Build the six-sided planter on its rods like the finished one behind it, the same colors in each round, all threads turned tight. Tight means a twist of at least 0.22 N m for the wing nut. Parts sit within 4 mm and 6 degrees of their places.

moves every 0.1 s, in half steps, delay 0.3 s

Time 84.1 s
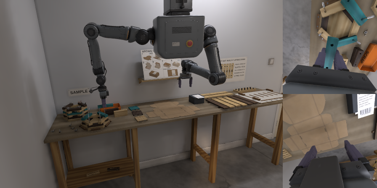C516 R598599641500600500599500515094e636564561 L416615573500600500472500596029e417471556

L471516475
L490518489
L499512498
hold
hold
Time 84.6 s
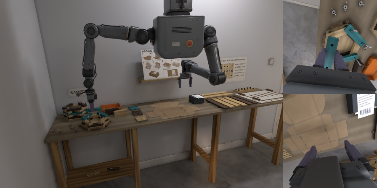C516 R598599641500600500599500515094e636564561 L399617559500600500474500596029e417473556

hold
L500500502
hold
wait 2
L500508500
L500520500
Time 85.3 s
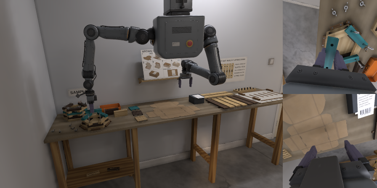C516 R598599641500600500599500515094e636564561 L399618558500600500474500596029e417474556

L500530500
L498540500
L500556500
L502568500
L500560500
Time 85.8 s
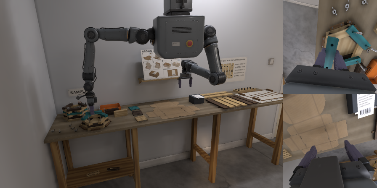C516 R598599641500600500599500515094e636564561 L399623558500600500474500596029e416478557

L498542500
L498522500
L500508500500500500513
L500502500
hold
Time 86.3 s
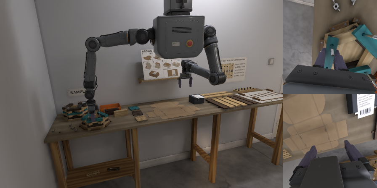C516 R598599641500600500599500515094e636564561 L399638558500600500474500596029e417494557

hold
L500500500
hold
hold
hold
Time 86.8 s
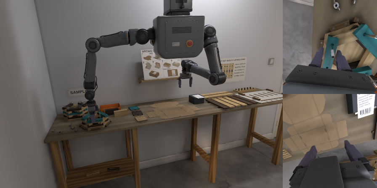C516 R598599641500600500599500515094e636564561 L399639558500600500474500596042e417495557

L500488500
L500470500
L498442500
L501422504
L515416522
L537426544e507428487
L556458567500498498500e506460491
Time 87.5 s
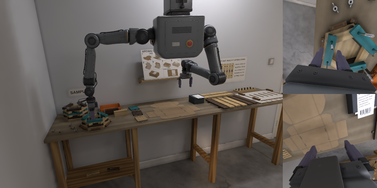C516 R598599641500600500599500515094e636564561 L399629559499600500474500596042e416488557

L568488584500496498500
L575500592
L574500594500496500500
L574502594
L574502594500496500500
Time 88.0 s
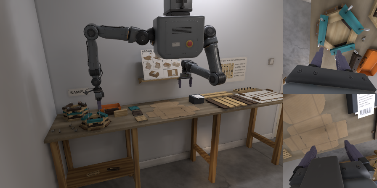C516 R598599641500600500599500515094e636564561 L412617575500600500472500596042e417473556

L575504592500496500500
L571510589500496500500
L561530578
L551552564500498500500
L532562539
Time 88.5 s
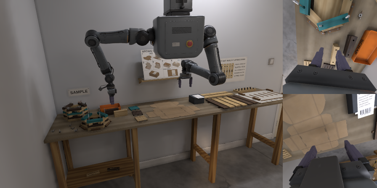C516 R598599641500600500599500515094e636564562 L433617601500600500469500595042e416485559

L516558520
L505542505
L502526500
L498512500
hold
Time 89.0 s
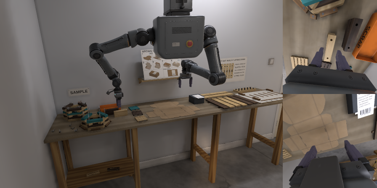C516 R598599641500600500599500515094e636564562 L443631613500600500467500595042e418506567

hold
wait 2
L500514500
L498532500
L500540498
L500540498
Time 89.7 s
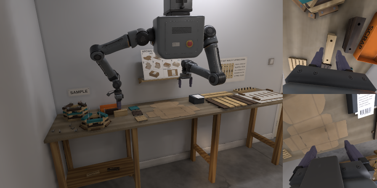C516 R598599641500600500599500515094e636564561 L443634613500600500467500595042e419509568

L500528500500500500500
L500514502500500500478
hold
L500502500
hold
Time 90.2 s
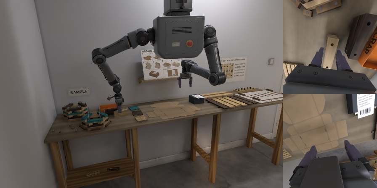C516 R598599641500600500599500515094e636564562 L443643613500600500467500595042e421515569

hold
hold
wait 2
L500486500
L500466500
L496436501
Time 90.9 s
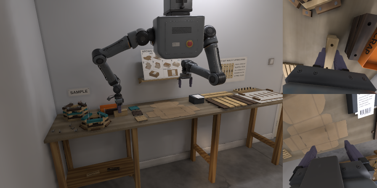C516 R598599641500600500599500515094e636564561 L443643613500600500467500595029e421516569

L490412498
L468402488498502500500
L442406478
L413434467500504498500
L394466462500504498500
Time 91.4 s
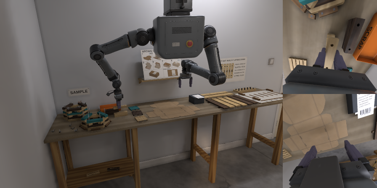C516 R598599641500600500599500515094e636564561 L442633613500600500467500595029e418506567

L385488458500504500500
L382496459500504500500
L385500458500504500500
L392500462
L413504469500502502500
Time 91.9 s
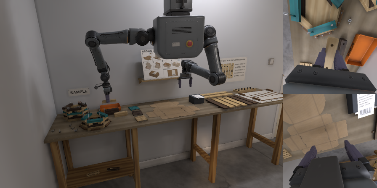C516 R598599641500600500599500515094e636564561 L418615604500600500471500596029e416485560

L434510476500502502500
L464516485500502500500
L485518494
L496512499
hold
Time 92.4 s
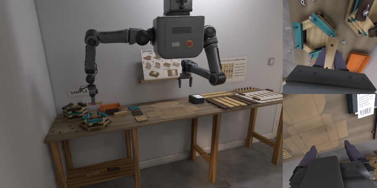C516 R598599641500600500599500515094e636564561 L391616595500600500473500596029e416484560

hold
hold
L500500500
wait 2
L500510500
L500520498
L502528499
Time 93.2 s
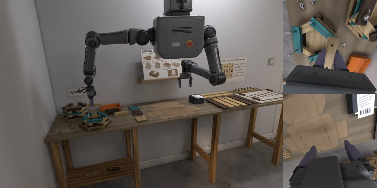C516 R598599641500600500599500515094e636564561 L389618594500600500474500596029e416487560

L500536500
L500548500
L500556500
L500546500
L500526500500500500513
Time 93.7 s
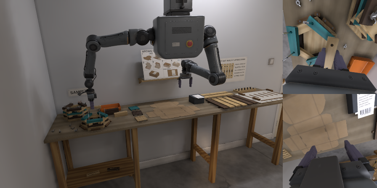C516 R598599641500600500599500515094e636564561 L389626594500600500474500596029e416492561

L500510500
L500504500
hold
hold
hold
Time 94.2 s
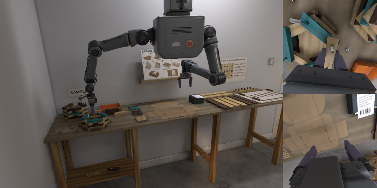C516 R598599641500600500599500515094e636564562 L389634594501600500474500596029e417502563

hold
hold
hold
hold
L500486500
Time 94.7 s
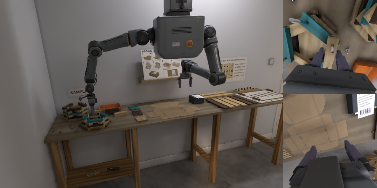C516 R598599641500600500599500515094e636564561 L389635594501600500474500596042e417502563

L500470500
L498444500
L508426502
L540432514
L575452528500498500500
L600476538500496500500
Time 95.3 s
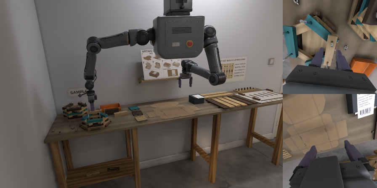C516 R598599641500600500599500515094e636564561 L389628594500600500474500596042e416495562

L608492540500496500500
L612500539500496500500
L611504541500496498500
L608514540500496498500
L602528537500496500500
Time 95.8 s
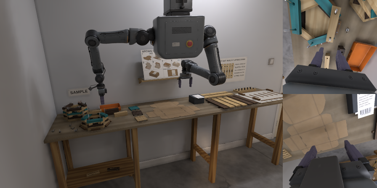C516 R598599641500600500599500515094e636564561 L413616602500600500471500596042e416484560

L583552530e508576529
L560570523500498500500
L534570514
L514562501
L504542501
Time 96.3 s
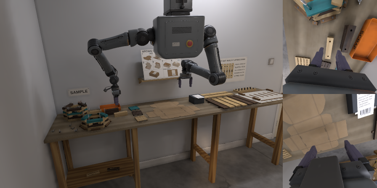C516 R598599641500600500599500515094e636564562 L438623611500600500468500595042e417499565

L500524500
L498512500
hold
L500500500
hold
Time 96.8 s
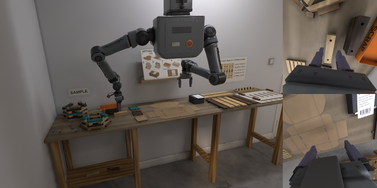C516 R598599641500600500599500515094e636564561 L443638613500600500468500595042e420511569

hold
L500514500500494500500
L500530500500490500500
L502540499
L500542498500498500500
L500530500
L500514502500498500478
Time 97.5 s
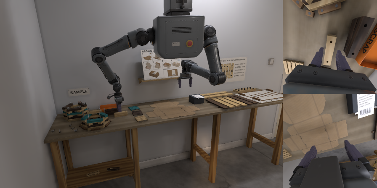C516 R598599641500600500599500515094e636564561 L443641613500600500464500593042e421514569

hold
hold
L500500500
hold
hold
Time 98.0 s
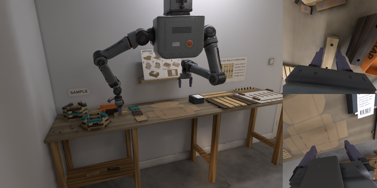C516 R598599641500600500599500515094e636564561 L443648613500600500462500593042e423519570

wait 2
L500486498
L500468498
L498440500
L498414501500502500500
L485396492500508500500
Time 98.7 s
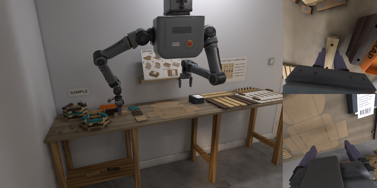C516 R598599641500600500599500515094e636564561 L443647613500600500462500593029e422518570

L471394477500516500500
L447414456500530500500
L424442439499542498500
L411470427499548498500
L405490426500552500500
